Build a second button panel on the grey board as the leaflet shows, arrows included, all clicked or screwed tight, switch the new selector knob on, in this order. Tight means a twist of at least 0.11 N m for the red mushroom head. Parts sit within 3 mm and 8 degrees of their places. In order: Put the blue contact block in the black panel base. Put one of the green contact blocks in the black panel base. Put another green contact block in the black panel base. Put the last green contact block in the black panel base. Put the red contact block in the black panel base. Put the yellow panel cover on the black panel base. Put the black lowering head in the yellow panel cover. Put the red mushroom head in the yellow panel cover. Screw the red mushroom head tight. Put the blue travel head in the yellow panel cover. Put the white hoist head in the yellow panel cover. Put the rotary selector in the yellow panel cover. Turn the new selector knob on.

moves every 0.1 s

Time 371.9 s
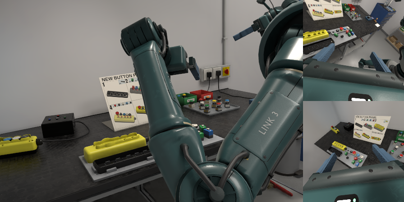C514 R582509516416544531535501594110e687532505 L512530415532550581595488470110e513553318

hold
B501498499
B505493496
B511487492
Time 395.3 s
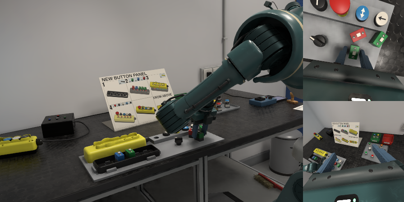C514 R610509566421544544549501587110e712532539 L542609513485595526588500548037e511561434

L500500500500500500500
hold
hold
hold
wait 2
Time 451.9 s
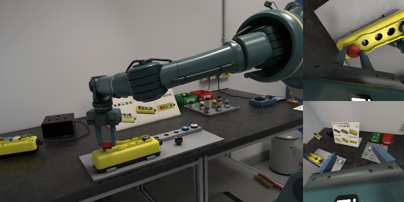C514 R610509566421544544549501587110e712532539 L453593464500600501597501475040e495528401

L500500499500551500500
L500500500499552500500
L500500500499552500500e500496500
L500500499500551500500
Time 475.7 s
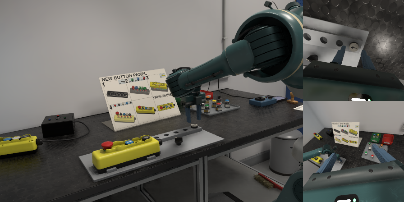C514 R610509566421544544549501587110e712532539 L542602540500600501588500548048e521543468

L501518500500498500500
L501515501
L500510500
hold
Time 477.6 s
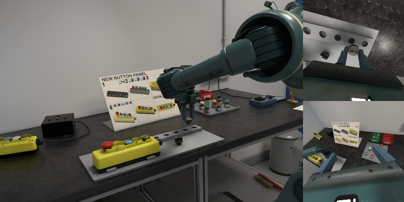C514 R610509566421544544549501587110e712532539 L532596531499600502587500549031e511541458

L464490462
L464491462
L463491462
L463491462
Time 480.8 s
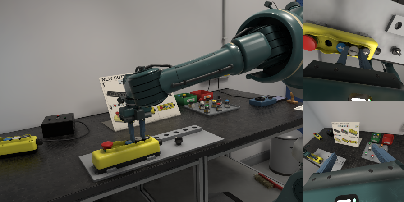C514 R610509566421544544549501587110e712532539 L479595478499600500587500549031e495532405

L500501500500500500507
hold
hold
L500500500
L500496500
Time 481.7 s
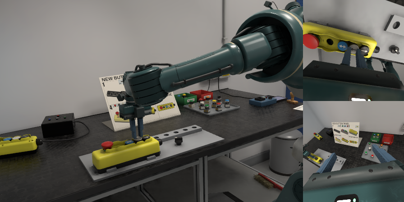C514 R610509566421544544549501587110e712532539 L479592478499600500587500549014e495531405

L500501501
L500506501
L500511500
L500514499
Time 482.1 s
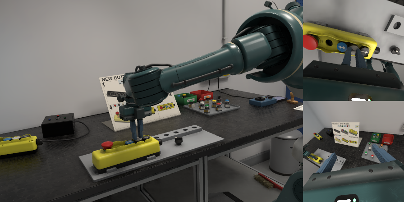C514 R610509566421544544549501587110e712532539 L479594478499600501587500549014e495532405

L500518499
L500517499
hold
hold
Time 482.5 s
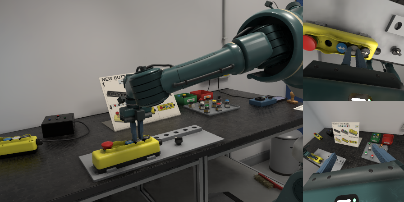C514 R611509566421543544549501587110e712532539 L479595478499600501587501549014e495532405

L500501499
L501489500500500499510
L507479504500495501500
L514476509500489503500
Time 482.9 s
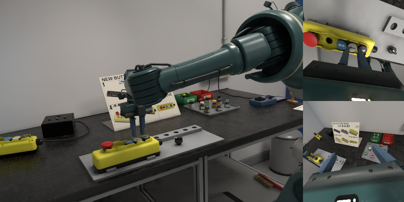C514 R610509566421544544549501587110e712532539 L481589479498600500585501553024e495531405

L519487513500485504500
L521499515501483505500
L522506514501483505500
L523507514501483505500
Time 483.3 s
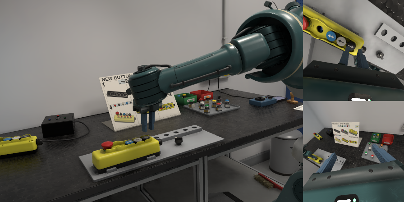C514 R610509566422544544549501587110e712532539 L490589485491600501569506572024e495533409

L523507515501482505500
L523507515502482504500
L523507515502482504500e501506517
L523506514503482505500e502507519
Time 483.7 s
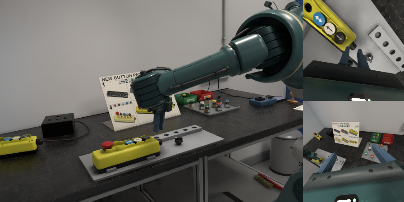C514 R610509566422544544549501587110e712532539 L500592491484599500547507588024e495536416

L523505515503482505500
L523506514503483505500
L523507515503483505500
L523507515504482505500
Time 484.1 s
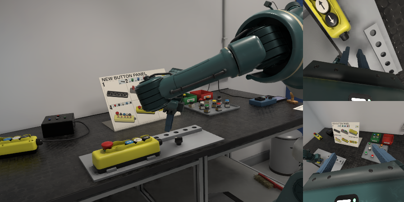C514 R610509566422544544549501587110e712532539 L510594497477597500523505597024e498541425

L523506515504482505500
L522507514504483505500
L518511511503487504500
L513514508503491502500
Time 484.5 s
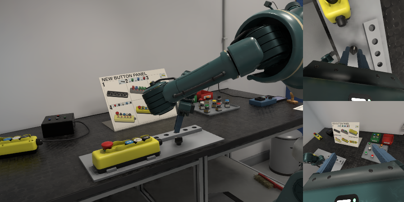C514 R610509566422544544549501587110e712531539 L518598502471596500501500600024e502546434

L507510504502495501500
hold
hold
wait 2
L499507500500499500500
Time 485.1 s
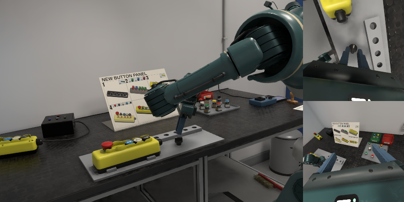C514 R610509566421544544549501587110e712532539 L520600503470595500498499600024e503548435

L499513500500498501500
L500517500
L501515500
L500510500
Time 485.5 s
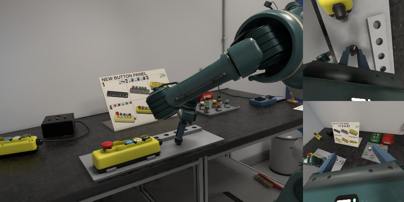C514 R610509566421544544549501587110e712532539 L519606503469595500496499600024e504551435

hold
hold
L501500500500500500476
hold
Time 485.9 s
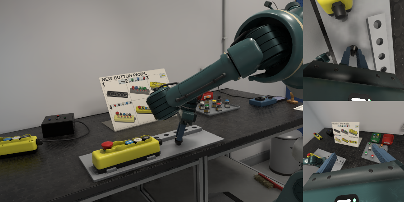C514 R610509566421544544549501587110e712532539 L519607503469595500496499600015e505551435

L500500500
hold
hold
hold
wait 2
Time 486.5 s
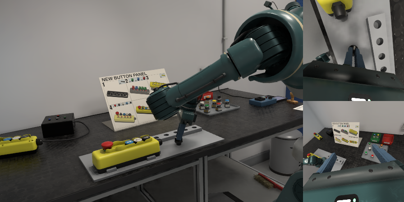C514 R610509566421544544549501587110e712532539 L519607503469595500496499600008e505551435

L498487499500501499500
L494474496500503499500
L483468491499509499500
L474471484499515498500
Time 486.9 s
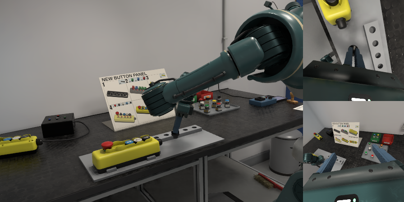C514 R610509566421544544549501587110e712532539 L515597500471596502506500600008e502547432

L468475480499518498500
L466479479500518498500
L466482479500519498500
L466483479500519499500
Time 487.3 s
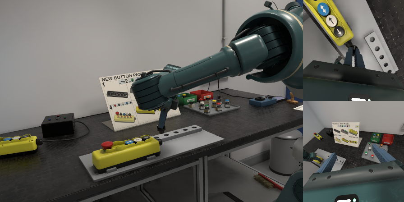C514 R610509566421544544549501587110e712532539 L500588491475596509533500594008e496537416

L466482480500519499500
L466482480500519500500
L466482479500519500500
L465482479501519500500
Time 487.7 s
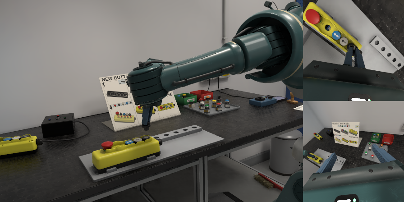C514 R610509566421544544549501587110e712532539 L486580483479597515557499582008e495530401

L465482479501519501500
L466484479501519501500
L466488479501519501500
L467496480501519502500
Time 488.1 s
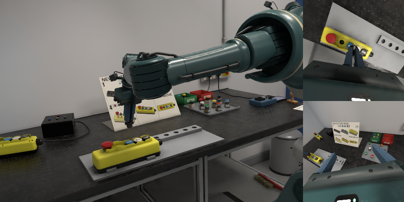C514 R610509566421544544549501587110e712532539 L471574475483596522578499563008e497524390

L470514481501517502500
L475530484501514502500
L485536490501509501500
L494532496
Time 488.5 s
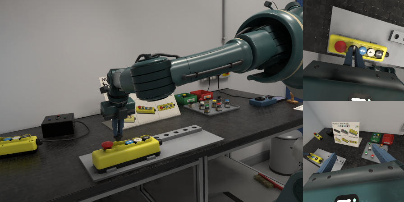C514 R610509566421544544549501587110e712532539 L462586469486595527587499549008e498524386

L499519499
hold
hold
hold
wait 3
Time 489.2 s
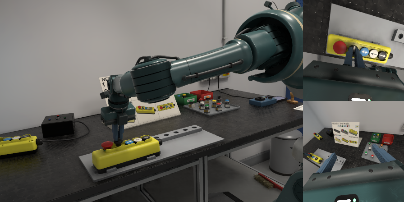C514 R610509566421544544549501587110e712532539 L462589469485595526587500549008e498525386

L500507500500501500500e499498502
L500514499
L499516499
L500517499
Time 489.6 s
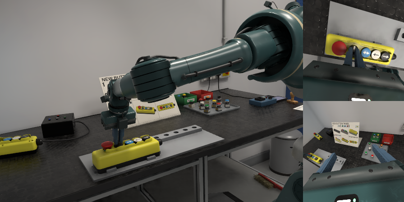C514 R610509566422544544549501587110e712532539 L462593469486595527588500548008e498525387

L500517500
L500518499
L500519500
hold
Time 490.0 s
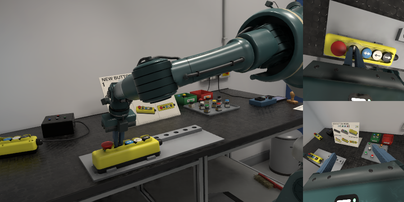C514 R611509566421543544549501587110e712532539 L462595469485595528588500548008e498526387

L500513500
L500506500
L500500500
L500494500
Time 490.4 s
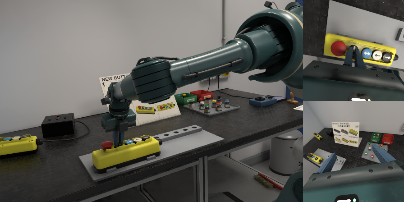C514 R610509566421544544549501587110e712532539 L462595469485595527588500548008e498526387

L500493500
hold
hold
hold
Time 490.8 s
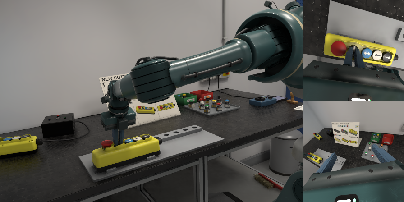C514 R610509566422544544549501587110e712532539 L462593469485595526588500548008e498525387

hold
L501501500
L501504500500499500500
L501504500500494500500
L500501499500489499500
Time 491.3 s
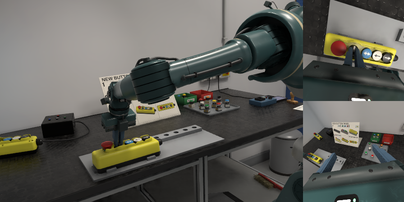C514 R610509566421544544549501587110e712532539 L462595469484595526586500551008e498526387

L500501500500485499500
L500501500500482499500
L500501500500481500500
L500501500500481499500
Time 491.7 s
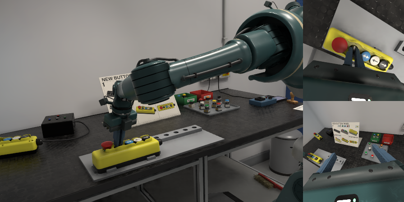C514 R610509566421544544549501587110e712532539 L462595469478595522571500570008e498526388

L500500500500481499500
L500501500500481499500
L500501500500481499500
L500501500500481499500
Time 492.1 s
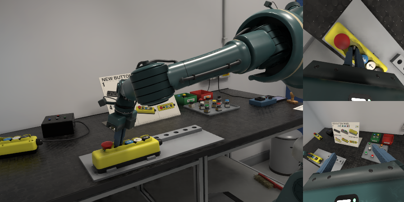C514 R610509566421544544549501587110e712532539 L462595469473595515549500587008e497528390

L500501500500482499500
L500501500500482499500
L500501500500481499500
L500501500500481499500
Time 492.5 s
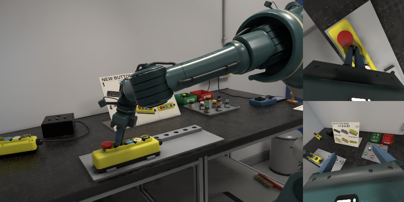C514 R610509566421544544549501587110e712532539 L462595469470595507524500597008e497530393

L500501500500481499500
L500501500500482498500e497501510
L500501500500482498500
L501501499500481499500
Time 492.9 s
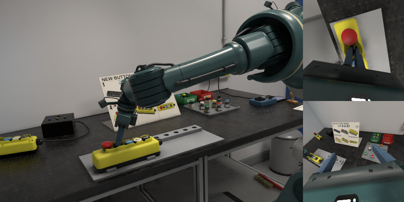C514 R610509566421544544549501587110e712532539 L462595469469595499496500600008e496531397

L501501499500481499500
L501501500500482499500
L500501500500482498500
L500501500500483498500
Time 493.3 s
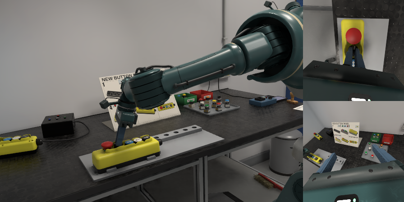C514 R610509566421544544549501587110e712532539 L462595469471595491469500595008e496533401

L500501500500486499500
L500501500501489499512
hold
hold
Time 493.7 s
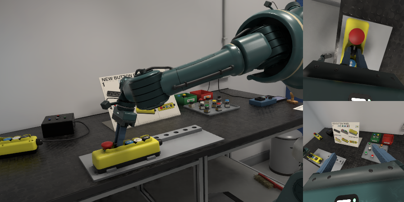C514 R610509566422544544549501587110e712532539 L462595469473595487454499589020e495534404

hold
L500499500500500500500
hold
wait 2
L500489500
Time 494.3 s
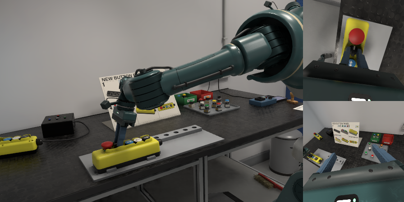C514 R610509566421544544549501587110e712532539 L462594469474596487454500589020e495533404

L501477500500501500500
L504464499500504500500
L508460497500509500500
L513465494500513500500
